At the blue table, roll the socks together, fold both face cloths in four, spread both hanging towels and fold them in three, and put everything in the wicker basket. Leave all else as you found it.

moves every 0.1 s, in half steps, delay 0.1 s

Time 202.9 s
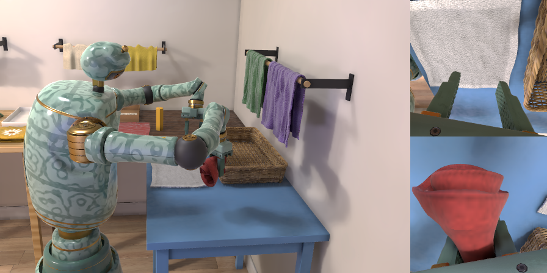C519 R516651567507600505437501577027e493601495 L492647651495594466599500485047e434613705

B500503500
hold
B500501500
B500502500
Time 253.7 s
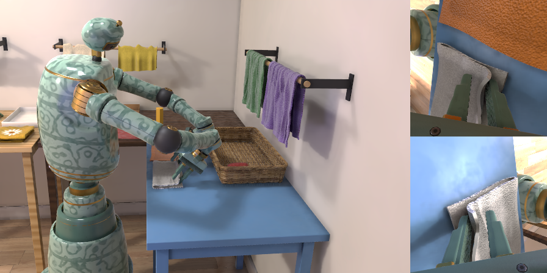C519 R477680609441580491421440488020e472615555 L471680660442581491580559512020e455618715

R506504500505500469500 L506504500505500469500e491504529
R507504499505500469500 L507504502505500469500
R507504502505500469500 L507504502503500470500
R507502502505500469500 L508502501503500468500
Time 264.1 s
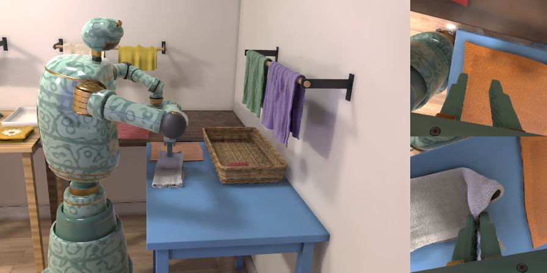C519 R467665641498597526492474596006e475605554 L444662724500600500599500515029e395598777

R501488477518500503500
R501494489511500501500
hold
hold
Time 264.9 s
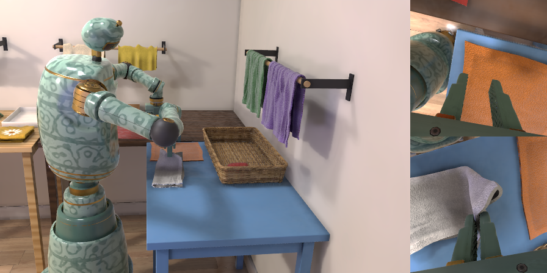C519 R468663637497594534492466594006e471606546 L444662724500600500599500515029e395598777

hold
hold
R499500499503500500500
R499500490511500501500
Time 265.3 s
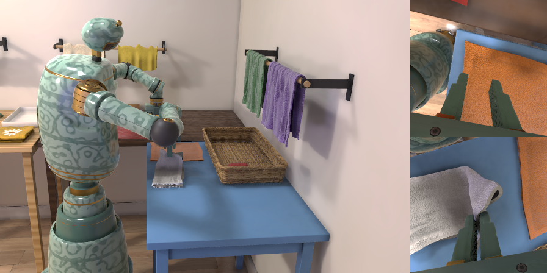C519 R468663637497594534492465594006e471606546 L444662724500600500599500515029e395598777

R500502479520500501500
R499504463525500502500
R500508452525500502500
R502510448527500503500
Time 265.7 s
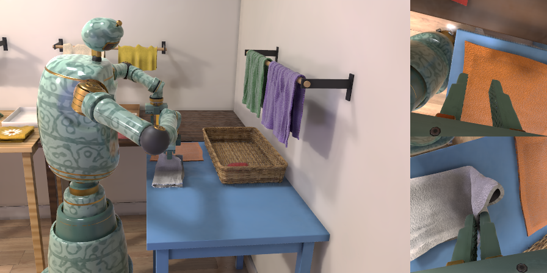C519 R468664631496587549493451587006e461610532 L444662724500600500599500515029e395598777

R500512449525500502500
R501516453521502500500
R503518458517502501500
R504524462514500501500
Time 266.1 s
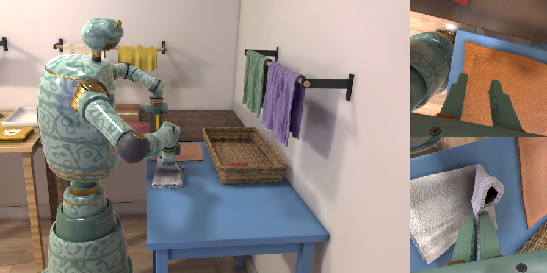C519 R468668621495578562494438578006e447610519 L444662724500600500599500515029e395598777

R501528465514498501500
R501528467514500501500
R500528470514500501500
R500528473510500499500
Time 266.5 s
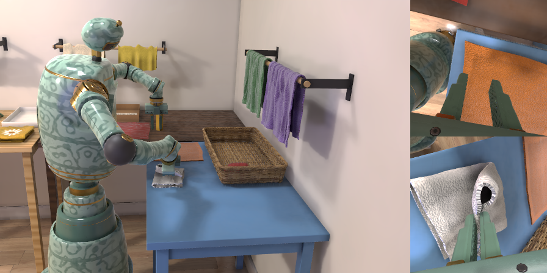C519 R468673614495572569495431572006e441610515 L444662724500600500599500515029e395598777

R502528475507500499500
R501524480506500500500
R502520485
R501512492501500499500
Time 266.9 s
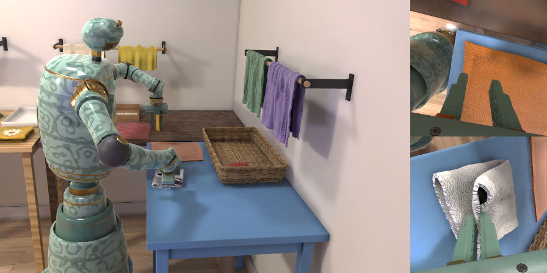C519 R469679609494568573495427568006e437611513 L444662724500600500599500515029e395598777

hold
hold
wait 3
R499498501
hold
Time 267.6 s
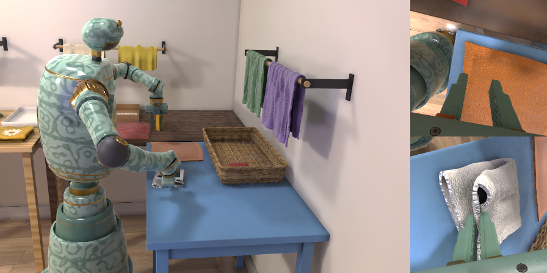C519 R469680609495568573494427568006e437611513 L444662724500600500599500515029e395598777

hold
hold
R499498501499500501503
R500496503496500501509
R498492504
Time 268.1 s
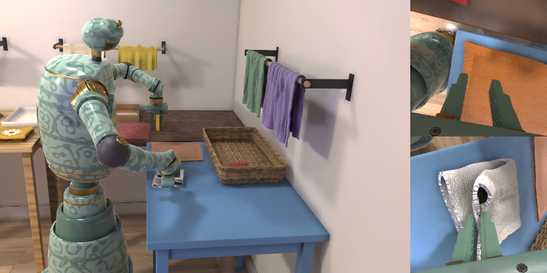C519 R469679609494569572495427569015e437611513 L444662724500600500599500515029e395598777

R498490504496500498507
R500492503494500500500
R499494501493500501500
R497498500484500500500
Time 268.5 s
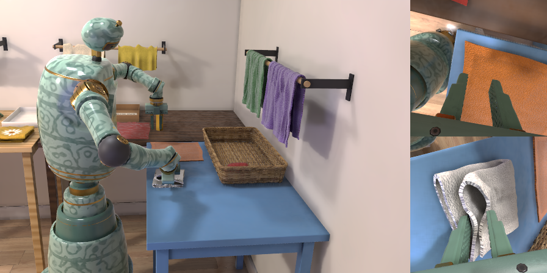C519 R469678610494571570495430571022e438610514 L444662724500600500599500515029e395598777

R497500497473498497500
R499502493468498497500
R501502492466500498500
R501504492466502498500
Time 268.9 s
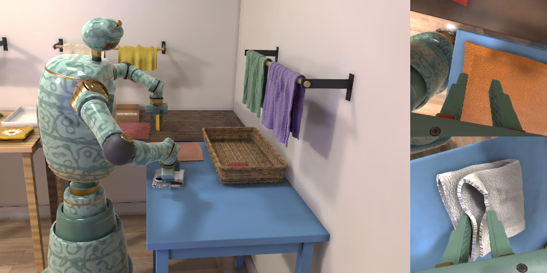C519 R468678609495583555493445583022e443610516 L444662724500600500599500515029e395598777

R499504493466500498500
R498502491466500498500
R501502489467500499500
R501502486475500498500
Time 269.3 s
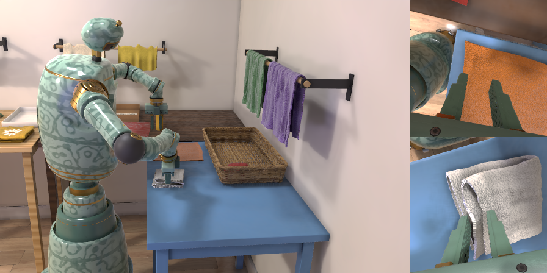C519 R469679608497593536492464593022e449610520 L444662724500600500599500515029e395598777

R501502483483500499500
R500504479486500499500
R499506474486500499500
R500504476489500499500
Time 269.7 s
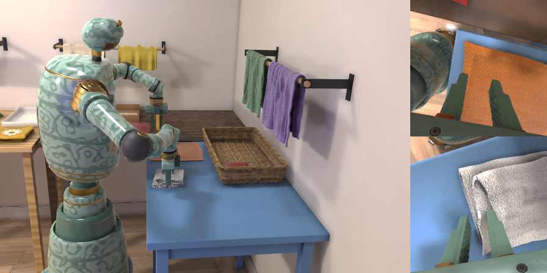C519 R469679604498598522492478597022e452610523 L444662724500600500599500515029e395598777

R503502479489500499500
R502492485489500499500
R502480490492500499500
R502464493494500500500
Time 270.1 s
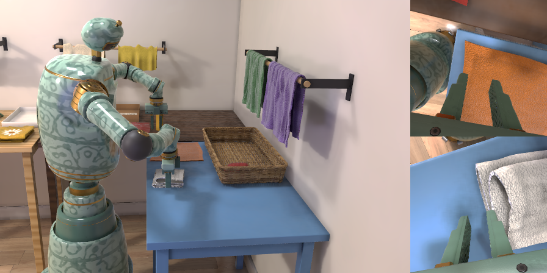C519 R470679599499599513492487599022e453608524 L444662724500600500599500515029e395598777

R502454496494500500500
R503450497493500501500
R501452499493498501500
R503460503494486500500
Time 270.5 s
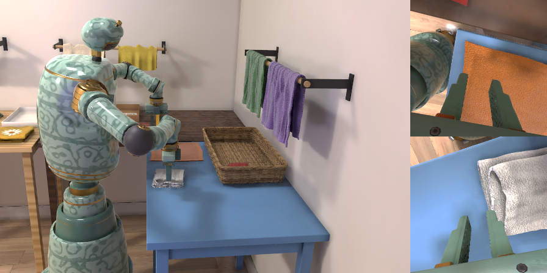C519 R470671599499600509492491599022e455604524 L444662724500600500599500515029e395598777

R499466508496474498503
R498466515496468498500
R496466522496466498500
R495468528499466499500
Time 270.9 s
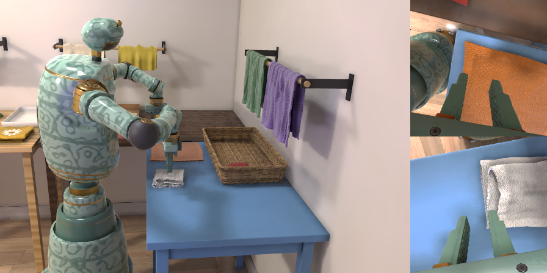C519 R470662601499600505474495596025e459600527 L444662724500600500599500515029e395598777

R494470532499466499500
R492472534497466500500
R492474534496466498503
R494480529496466498500
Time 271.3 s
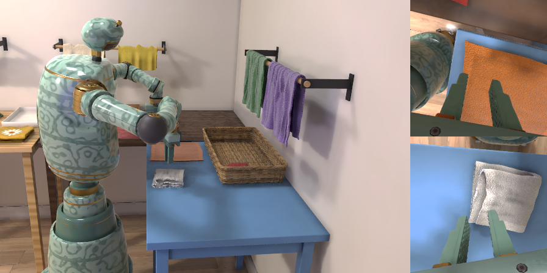C519 R469656608499600503451497587025e466597535 L444662724500600500599500515029e395598777

R496482525499466499500
R496486520499466499500
R496492511497470500500
R498496504497480500500
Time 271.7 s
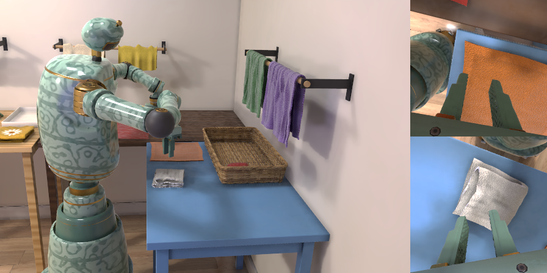C519 R468652612500600501431499572028e469596540 L444662724500600500599500515029e395598777

hold
hold
hold
hold
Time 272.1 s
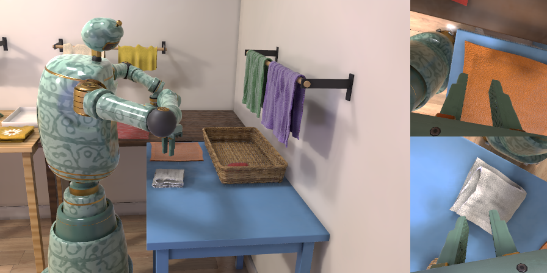C519 R468652613500600500427500568028e469596540 L444662724500600500599500515029e395598777

R495502510500490500500 L497502500
R493502519501478499500 L497502500500500497500
R489504536500472497500 L499504501
R484506551499470499500 L499508501
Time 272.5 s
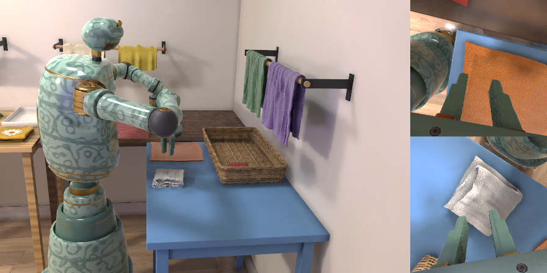C519 R467653617500600500419500558028e472597544 L443663724501600500599499515029e395598777

R477508568500470500500 L496512501
R474510576500472500500 L494512502
R472512583500472500500 L493512501500500497500
R469514589500472500500 L493514501
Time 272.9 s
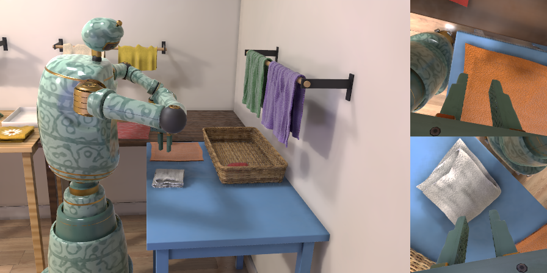C519 R463655630500600499409501542028e477598557 L443665724501600500599499516029e394598777

R467516593501472499500e514524603 L493518501
R469516592501472499500e505528599 L494518502
R472516586501472499500e497526593 L494518502
R474518582501470499500e492524587 L491518502500500497500
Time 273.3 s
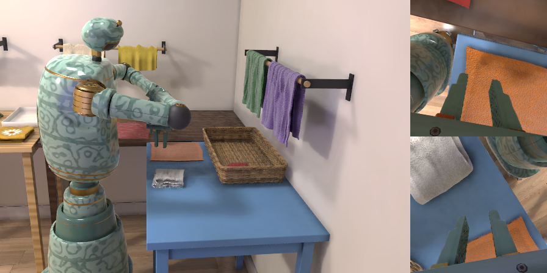C519 R457658649501600499403501522028e480602578 L441669725502600501599498515029e393599777

R476520572501470499500e488526574 L491518502
R478522560501472499500e486528560 L491518502
R481524548501480499500e484528549 L494516502
R482530543501486499500 L494516502
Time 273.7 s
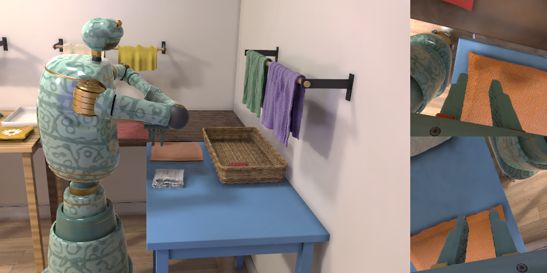C519 R452662663502600499400502502028e477607595 L440673725504600501599496515029e391600777

R481538538501488499500 L496514501500500497500
R480544534500488497500 L496512501
R480544531502488496500 L494510500
R481540527502488496500 L496508501
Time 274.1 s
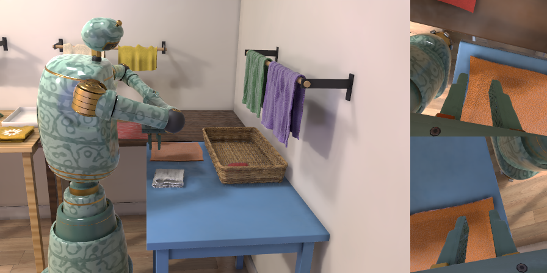C519 R448671671503600499400503493028e473614603 L439676726505600501599495515029e390600777

R486532520501488499500 L497506500500500497500
R489522512501490499500
R496510504501494499500
hold
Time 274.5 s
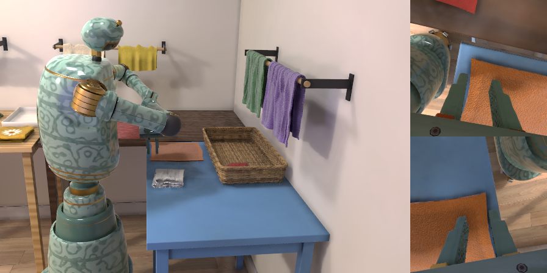C519 R445677675505600500401505485028e470619608 L439677726506600501599494515029e390601777

hold
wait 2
R500506500 L500506500
R500514500 L500514500
R497522500e492522497 L500522500
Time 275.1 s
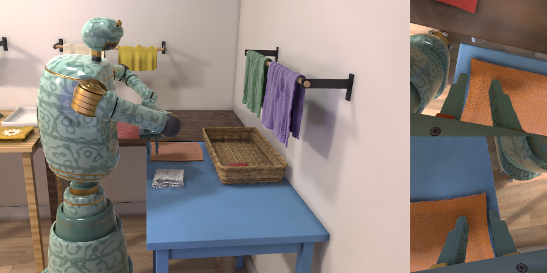C519 R445678675505600501401505485028e469620607 L439678726506600501599494515029e390601777

R497524500 L500526500
R499522499 L501522499
R499516499 L500516500
R499510499 L499508499
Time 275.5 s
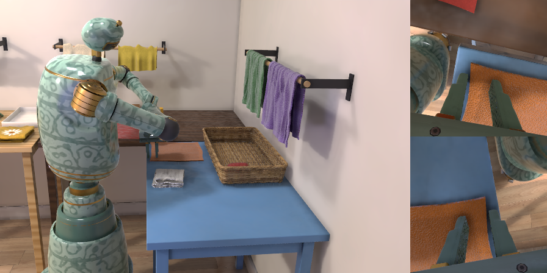C519 R445682675505600501401505484028e468624607 L439682726506600501599494515029e391603776

hold
L500500500500500500497
L500500500500500500509
hold
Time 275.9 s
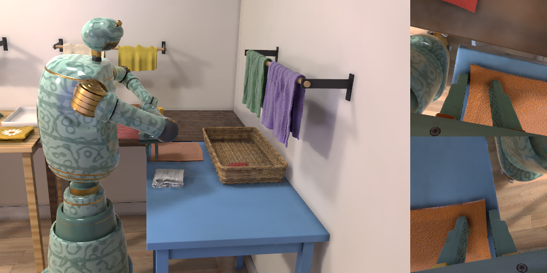C519 R444684675505600501401505485028e467624607 L439684726506600501599494515026e391603776

hold
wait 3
R500502500 L500502500
R500504500 L500504500
R500506500 L500504500
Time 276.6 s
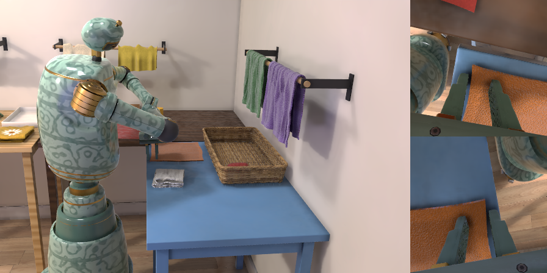C519 R445684675505600501401505485028e467625607 L439684726506600501599494515028e391603776

R500504500500500500494 L500504500500500500494
R503504500 L503504500
R503504500500500500494 L506504500500500500490
R503504500
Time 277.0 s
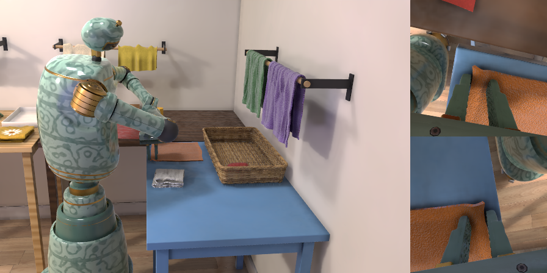C519 R445684675505600501401505485018e467625607 L440684726506600501599493515018e392604776

R503504500500500500494 L503504500500500503494
R506504500 L506504500
R506504500500500500496 L504504502500500500497
R506504500 L504504502
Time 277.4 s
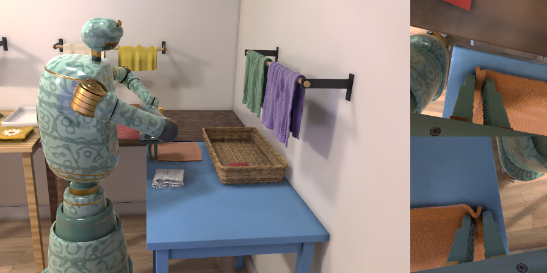C519 R446684675505600501401505485009e467625607 L440684726506600501599494515010e392604776

R506504500500500500497 L504502502500498500497
R508504501 L506504500
L507504502
R507504499
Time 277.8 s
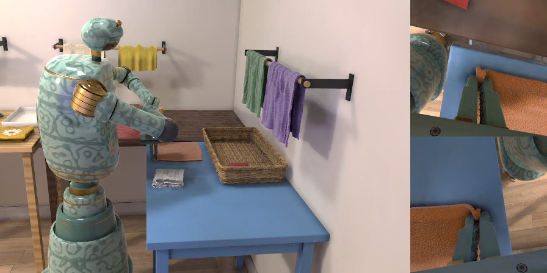C519 R447684676505600501401505484005e468625606 L441684726506600501599494516006e393604776

L505502503
R506504500500500500490 L504502502500500500490
hold
L501504501
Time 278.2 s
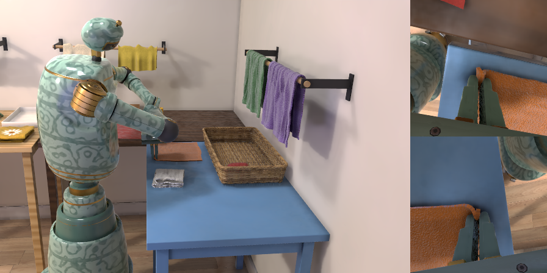C519 R447684676505600501401505484004e468625606 L442684726506600501599494516005e393604776

hold
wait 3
R501496499498500504500 L500498500500500506500
R500490497497500508500 L499490499498500510500
R499478496496500511500 L497480497499500511500
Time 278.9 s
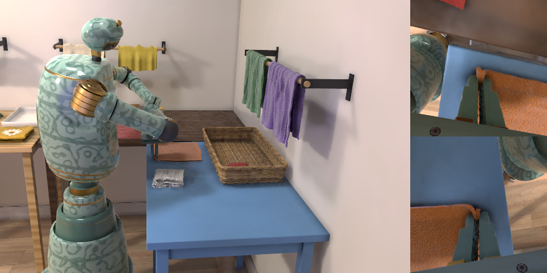C519 R447683675502600500401502484004e468624606 L442683726503600500599497516005e394604776

R496468496498500510500 L496468496499500511500
R496460496498500510500 L498462494499500511500
R498456494498502510500 L498458494498500513500
R498456494498500513500 L498458494498500513500
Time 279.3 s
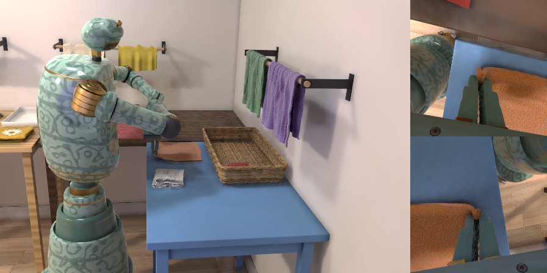C519 R447675675495600499401495485004e471619606 L441675725495600499599505516005e396602776

R496458493498500513500 L496458493499502511500
R498458489496500511500 L496458490499502511500
R497460484498500510500 L498460486498500513500
R497458479499500511500 L498460480499500514500
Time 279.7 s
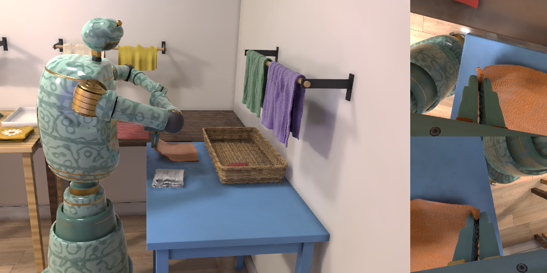C519 R446667672487599497402487485004e473613604 L441667723487599498598514515005e399600776

R497458476498500513500e513482478 L497458476499500514500
R499458472496500514500 L496458474498500513500
R496460471496500514500 L496460471498500513500
R496462471498500513500 L496464471498500513500
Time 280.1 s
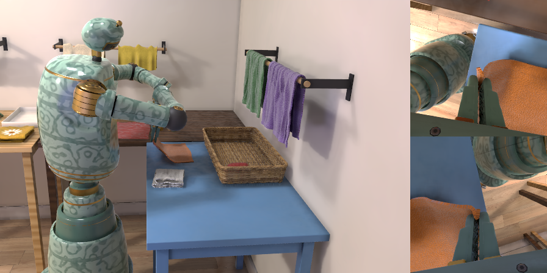C519 R446659668479598496403479485004e475610600 L440659718479598496597521515005e404599775

R496466471498500513500 L496468474501500513500
R496472471498500510500 L496472474499500511500
R495474473498500507500 L496474474499500508500
R496476474498500507500 L494476476498500507500
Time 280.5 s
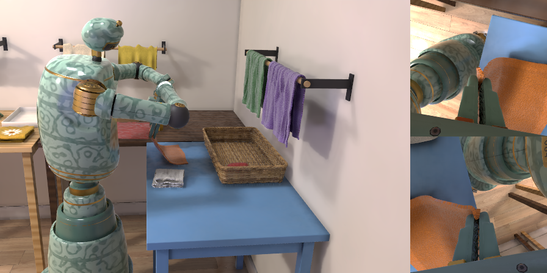C519 R446653662472596495405472485004e478606595 L440653712471596496595529514005e411597772

R496478474498500507500 L494478476500500506500
R496484480498500507500 L497484481500500506500
R495490486498500507500 L497490487498500507500
R498494494 L498494494
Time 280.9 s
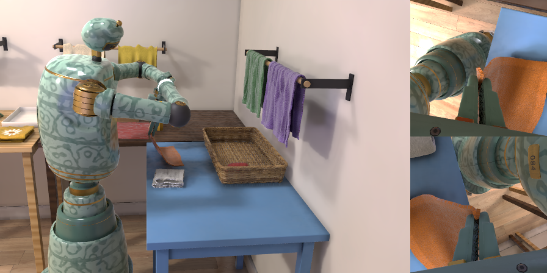C519 R445649657467594495407467486004e479603590 L439649708467594495593533514005e416595770

hold
hold
R499500499
L499500499501500501500
hold
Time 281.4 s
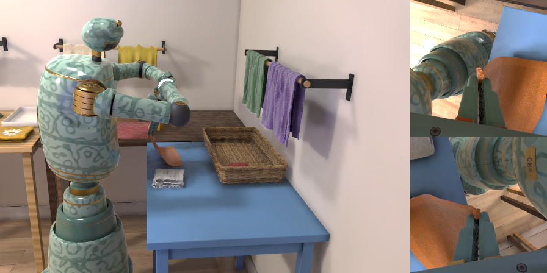C519 R445648657466594494407466486004e479603590 L439648707466594495593534514005e417594770

R503506497498496504500 L499506499500496503500
R509516495498490507500 L497514497498492507500
R517528495498488510500 L499526496498488510500
R524536497498490510500 L502536493498488510500
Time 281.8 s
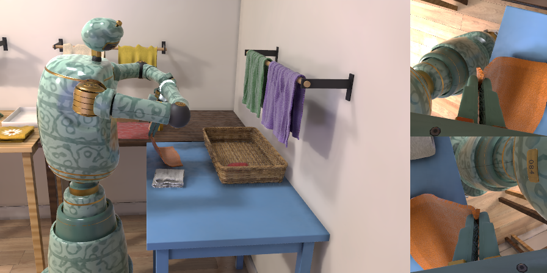C519 R446650657463593492409463482004e479606589 L439650707463593493591538517004e418596770

R527538497498490510500e491536502 L502540493498488510500
R528538499498488507500 L502536493498490510500
R530534503498492510500 L506532498498494510500
R531528505496498511500 L514528501496498511500
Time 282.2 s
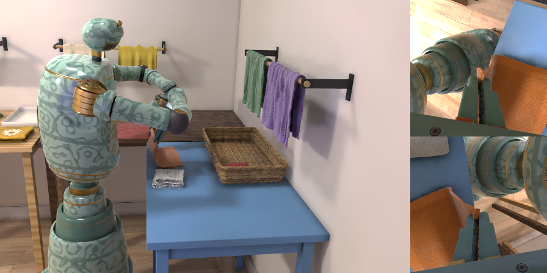C519 R451658656458590488413457476004e477611590 L439658706458590489587544523004e419600769

R532524506496500511500 L525524504496500511500
R534522508498500510500 L535522509498500513500
R532522509496500511500 L538522512498500513500
R532524509496500511500 L536524511496500511500
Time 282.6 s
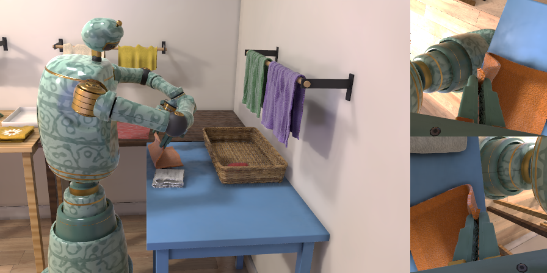C519 R458663658451586486417449477004e476614594 L444663707450586486583552523004e423603766

R531526510498500510500 L533526511498500510500
R529528509498500507500 L532528509498500507500
R529528509500500506500 L531528508500500506500
R529528509498500504500 L529528509498500504500
